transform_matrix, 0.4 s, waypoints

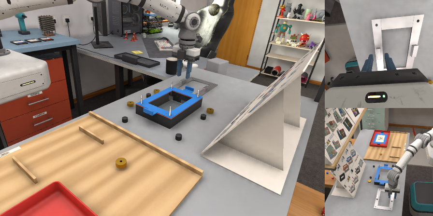R 494 610 45, 0 0 -100, 100 -9 0, 34. Base. Camera 881 -238 369, -44 77 -47, 85 52 6
matrix: 0.092 0.996 -0.002 0.494 0.996 -0.092 0.001 0.610 0.001 -0.002 -1.000 0.045; gripper: 0.034
base: 0.000 0.000 0.000

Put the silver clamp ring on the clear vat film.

matrix: 0.099 0.995 -0.001 0.494 0.995 -0.099 0.000 0.610 0.000 -0.001 -1.000 0.019
base: -0.001 0.000 0.000
